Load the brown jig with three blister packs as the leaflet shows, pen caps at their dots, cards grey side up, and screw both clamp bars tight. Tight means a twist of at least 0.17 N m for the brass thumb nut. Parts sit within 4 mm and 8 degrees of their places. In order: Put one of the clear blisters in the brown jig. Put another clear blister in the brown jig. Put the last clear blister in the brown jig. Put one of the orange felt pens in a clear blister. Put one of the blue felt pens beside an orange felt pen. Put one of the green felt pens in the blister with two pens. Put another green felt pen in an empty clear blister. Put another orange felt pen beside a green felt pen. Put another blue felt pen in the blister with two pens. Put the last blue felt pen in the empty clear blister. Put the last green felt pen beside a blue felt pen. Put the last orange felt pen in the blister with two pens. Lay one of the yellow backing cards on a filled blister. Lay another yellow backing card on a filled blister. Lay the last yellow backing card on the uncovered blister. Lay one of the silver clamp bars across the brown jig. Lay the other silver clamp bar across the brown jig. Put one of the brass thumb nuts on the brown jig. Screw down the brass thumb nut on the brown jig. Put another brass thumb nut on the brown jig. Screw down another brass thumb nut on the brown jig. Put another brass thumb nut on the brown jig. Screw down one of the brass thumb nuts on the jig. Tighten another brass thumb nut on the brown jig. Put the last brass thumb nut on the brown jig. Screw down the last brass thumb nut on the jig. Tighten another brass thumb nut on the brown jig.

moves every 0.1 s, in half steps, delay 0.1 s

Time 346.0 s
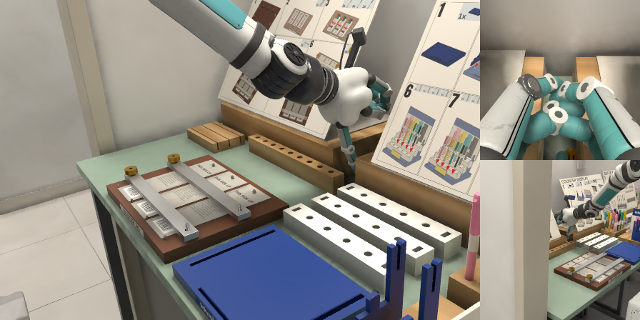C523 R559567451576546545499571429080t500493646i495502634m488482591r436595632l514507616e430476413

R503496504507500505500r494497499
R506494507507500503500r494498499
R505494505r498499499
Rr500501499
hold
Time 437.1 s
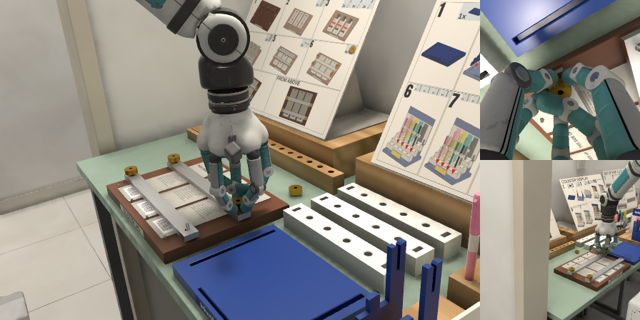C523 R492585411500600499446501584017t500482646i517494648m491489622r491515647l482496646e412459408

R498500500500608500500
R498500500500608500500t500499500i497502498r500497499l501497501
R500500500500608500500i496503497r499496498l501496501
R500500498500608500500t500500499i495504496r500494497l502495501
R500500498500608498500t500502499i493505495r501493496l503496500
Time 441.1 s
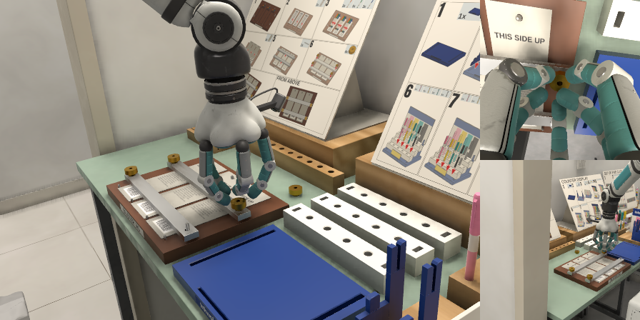C523 R492581411501600500483500401019t500478647i522494647m504506639r486518647l479493647e409458408

R498498498500396502500m505506504r501500500
R498498498500396502500m503504502
R500498498500396500500
R500498500500396500500
R498498500500396500500
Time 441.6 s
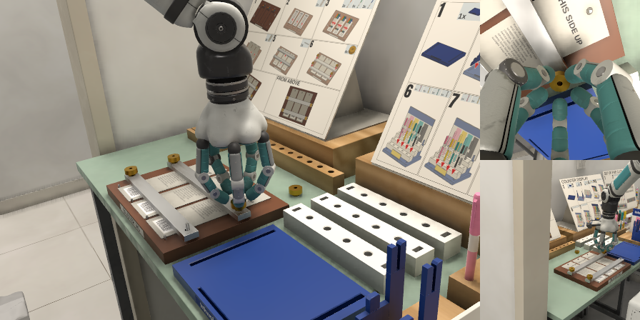C523 R492581411500600501572501430028t500477647i521493647m512517646r487518647l479493647e410458408

R498498500502396500500
R498498498502394500500
R500498498500392500500
R500500498500392500500
R498500500500392500500
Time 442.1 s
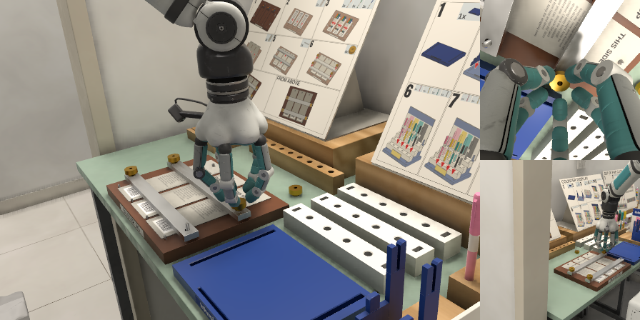C523 R492581411499600501598501521029t500477647i521493647m513517646r487518647l479493647e410458408

R498498500500392500500
R498498500500392500500
R500500498500392500500
R498502498500390500500
R498506500500390500500
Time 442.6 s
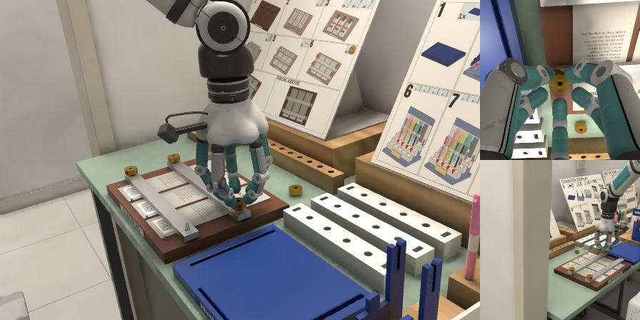C523 R492581411499600500535501594029t500477647i521493647m513517646r487518647l479493647e410458408

R498510500500392500500
R498512498500392500500
R498512498502394500500
R500512498502396500500
R500508498500396498500
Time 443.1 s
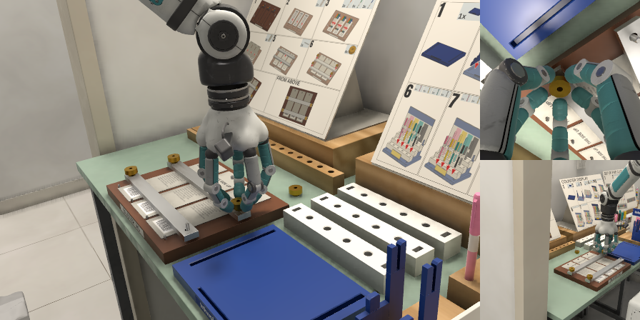C523 R492584411499600499447501585029t500477647i521493647m513517646r487518647l479493647e411459408

R498504500500396498500
R498500500500424500500
R498498498500464500500
R498498498
hold
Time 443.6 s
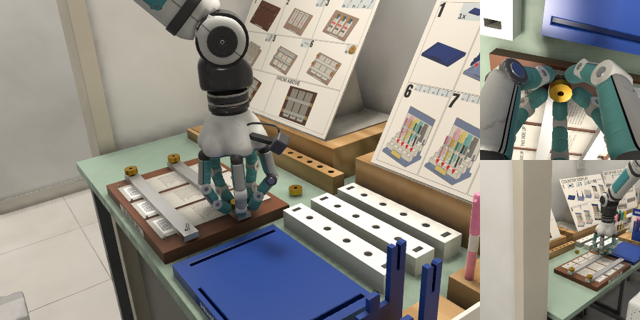C523 R492585411500600499402501518029t500477647i521493647m513517646r487518647l479493647e412459408

Rt500501500r501499500l501500500
Rt500504500i496501500m498497500r503496500l504501500
R500498500500502500500t500505500i495502500r503495500l505502500
R500498500500506500500t500505500i495502500m497496500r504495500l505502500
R498498498500510500500t500505500i495502500m497496500r501499499l506502500
R498500498500534500500t500501499i498501499m499499499r502497498l502500499
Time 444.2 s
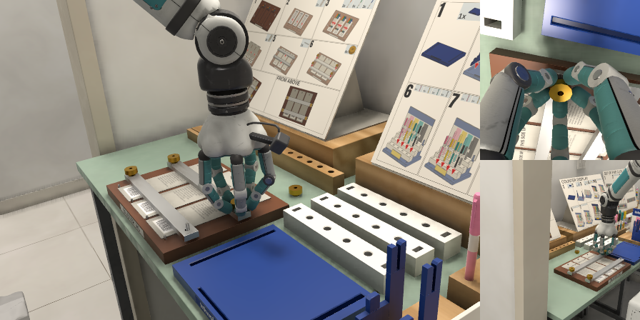C523 R492585411500600499402501520022t500482647i519494647m511516647r489515648l482494647e412459408

R498500498500572500500t500504498i493502496m496495497r505493496l507502496
R498500498500596500500t500507496i489504494m493492494r508489494l512503493
R498500500500602500500t500509495i487505492m492490493r508487492l514504492
R498498500500604500500
R500498498500604500500r508489493l513503493
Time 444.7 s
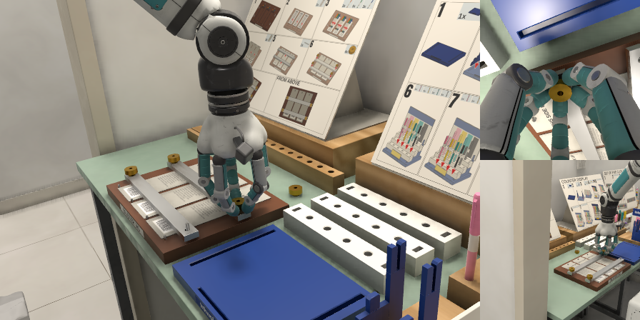C523 R492586411500600499434501575019t500483647i517494647m511514646r490514647l483495647e412460408

R500498498500604500500
R498498500500606500500
R498498500500608500500
R498498500500608500500
R498498500500610500500
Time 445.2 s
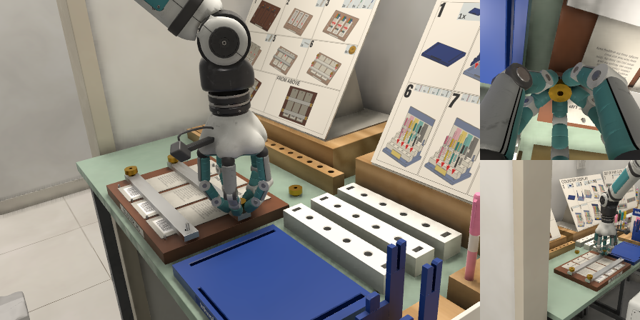C523 R492586411499600500525501597018t500483646i517494647m511514646r490514647l483495647e412460408

R498498500500610500500
R500498500500608500500
R500496500500608500500
R498496500500610500500
R498498500500610500500
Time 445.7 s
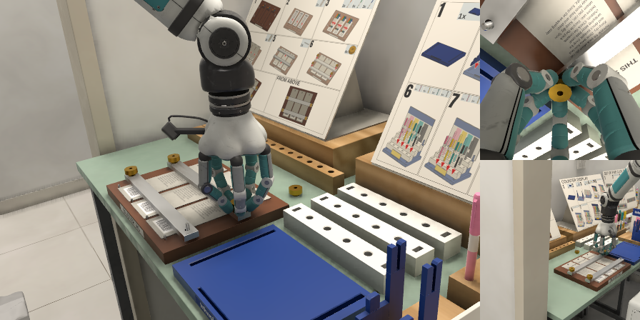C523 R492586411499600500595501530018t500483646i517494647m511514646r490514647l483495647e412460408

R500498500500606500500m492492495l514502493
R500496500500604500500
R500496500500604498500
R498498500500604498500
R498496500500604500500
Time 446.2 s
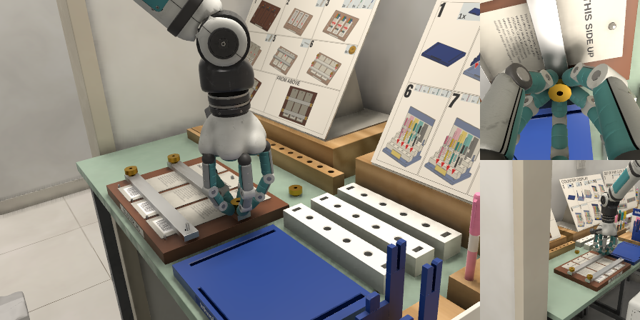C523 R492586411500600501578501437018t500483646i517494646m510514646r489513647l483495647e412460408

R500496500500604500500
R500498500500604500500
R500496500500604498500
R500496500500606498500
R500496500500604498500
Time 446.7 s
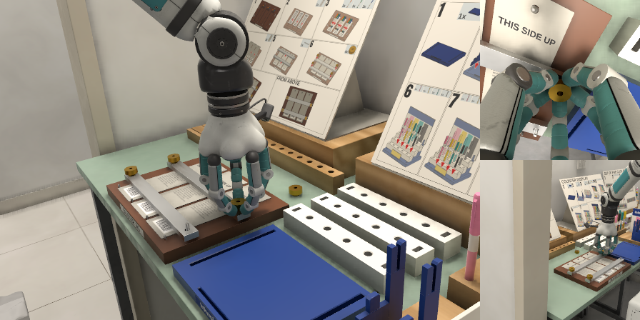C523 R492586411500600500492500400019t500483646i517494646m510514646r489514647l483495647e412459408

R500496500500604498500
R500496498500604498500
R500496498500604500500
R500496500500594500500i488503493m492491493r509490493l514502492
R500496500500558498500
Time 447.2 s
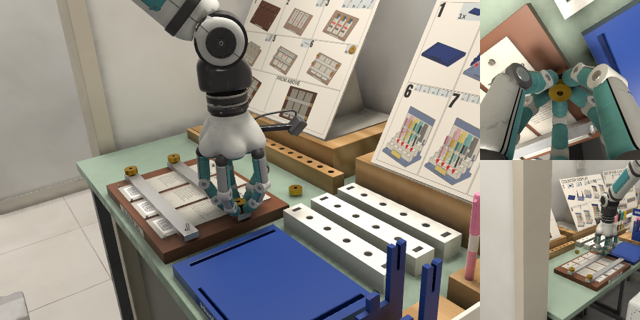C523 R492586411500600500413500450019t500483646i517494646m510514647r490514647l483495647e412459408

hold
hold
R500496498
hold
Rt500507496i490504495m493493495r506491495l511502494
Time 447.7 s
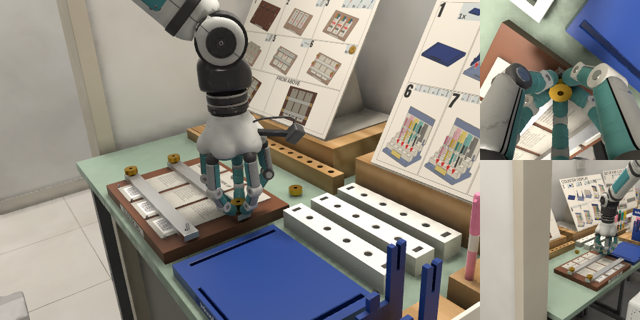C523 R492586411501600499404500474019t500483646i517494646m511514646r490514647l483495647e412459408

Rt500503499i496501498m497497498r502497498l504501498
R500496498500498500500t500499500i501500500m500501500r500501500l500499500
R500498498500494500500
R498498498500486500500t500499500i501500500m501501500r500501500l500500499
R498498498500454500500t500499500i501499500l500500499
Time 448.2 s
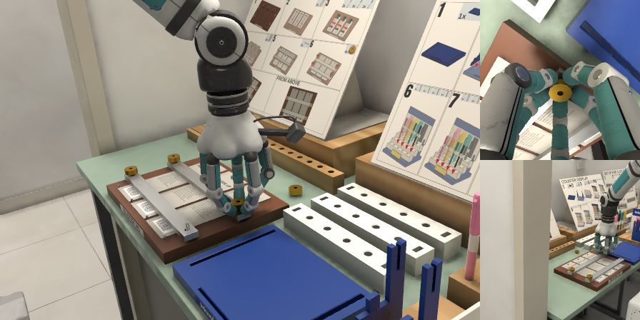C523 R492586411501600499404500472022t500482647i519494647m511516647r489515647l482494647e412459408

R498498498500420500500t500497500i502499500m502502500r499502500l498499500
R498498498500400500500r499502499l497499500
R498500500502396500500m501501500r499502499l498499500
R500500500502396500500
R500498498500396500500
